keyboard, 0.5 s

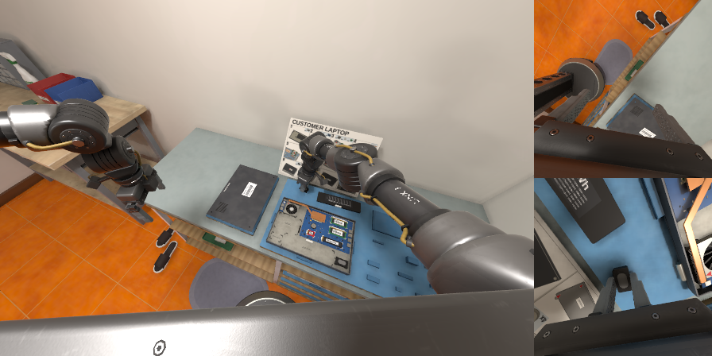R 186 727 521, 0 100 0, -61 0 -79, 26. L -360 492 297, 0 100 0, -5 0 100, 110. Base. Camera 1582, 0 78 63, 100 0 0

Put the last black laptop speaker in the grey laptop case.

R> a1 r8 x10 L> a1
